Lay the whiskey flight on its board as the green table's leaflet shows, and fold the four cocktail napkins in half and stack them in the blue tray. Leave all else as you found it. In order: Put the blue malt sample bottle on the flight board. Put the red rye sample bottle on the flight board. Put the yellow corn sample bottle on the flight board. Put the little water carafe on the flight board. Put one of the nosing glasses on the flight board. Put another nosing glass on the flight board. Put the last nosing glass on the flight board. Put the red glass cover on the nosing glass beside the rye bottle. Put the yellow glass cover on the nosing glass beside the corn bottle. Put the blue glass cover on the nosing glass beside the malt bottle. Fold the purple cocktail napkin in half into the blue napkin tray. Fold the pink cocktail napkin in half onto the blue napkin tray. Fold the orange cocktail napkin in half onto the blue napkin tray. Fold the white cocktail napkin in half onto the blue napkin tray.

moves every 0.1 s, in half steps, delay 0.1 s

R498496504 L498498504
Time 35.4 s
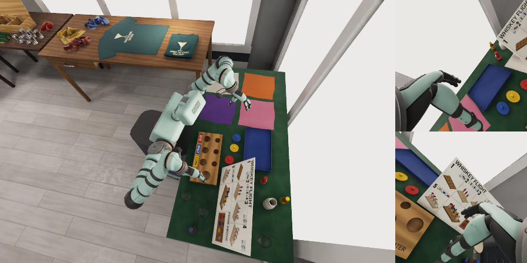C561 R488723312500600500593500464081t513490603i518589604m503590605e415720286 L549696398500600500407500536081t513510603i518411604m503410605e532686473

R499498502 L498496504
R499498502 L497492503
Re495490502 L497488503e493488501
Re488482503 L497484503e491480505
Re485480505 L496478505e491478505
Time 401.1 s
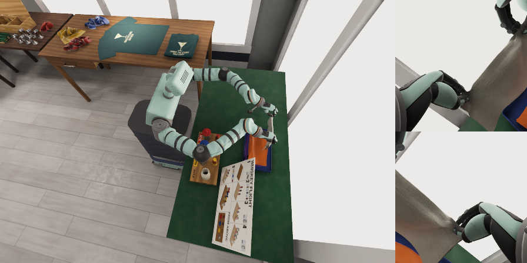C561 R599741363540591486586458471000t515537602i518549604m503549604e496714338 L609741409541590486415544529000t514463603i517452605m504455604e537725486

R519504454498498488500e498510495 L517502459496498490500
R521504455496498490500e501512498 L516502461496498490500t500488495
R519502460496498490500 L517502466497498492500
R516502463497498492500 L515502469497500492500
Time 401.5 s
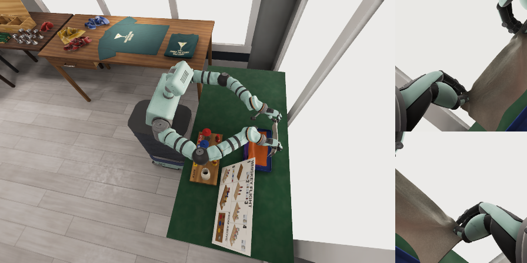C561 R604742353547587485583451473000t515537602i518549604m503549604e495716336 L614742399548587485418550527000t514463603i518453605m504455604e535726474

R513500469497498492500 L511498474497500492500
R509498478 L506498481498498495500
R504498486500500496500 L503498488
R502498494 L500498496499500497500
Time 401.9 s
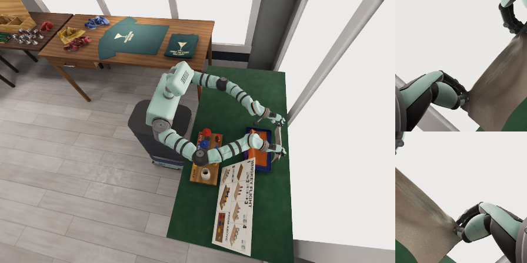C561 R608743346551585484581447475000t515537602i518549604m503549604e495718335 L618743393551585484419553525000t514463603i518452605m504455604e532725466

R501498498499500497500
hold
hold
hold
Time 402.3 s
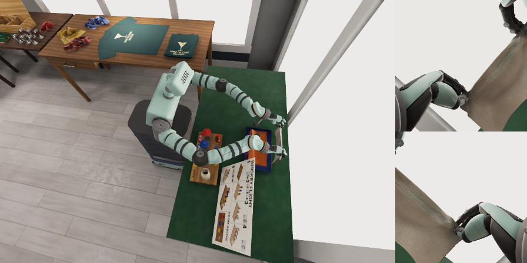C561 R608743345552584484580445475000t515537602i518549604m503549604e495718335 L618743392552584484420554525000t514463603i518452605m504455604e531725466

hold
hold
L495498507
R497494503 L494498508
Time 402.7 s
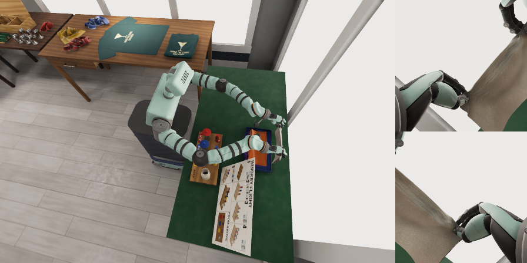C561 R608743345552584484580445475000t515537602i518549604m503549604e495718335 L618743392552584484420554525000t514463603i518452605m504455604e532725466

hold
R497496503
hold
hold
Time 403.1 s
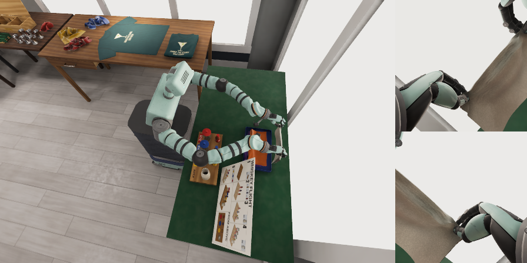C561 R608743345552584484580445475000t515537602i518549604m503549604e495718335 L618743393552584484420554525000t514463603i518452605m504455604e532726467

R499498502 L498498506
R501500503 L498502504499500497500
R504504502498500499500 L500506504
R509508499 L501510503
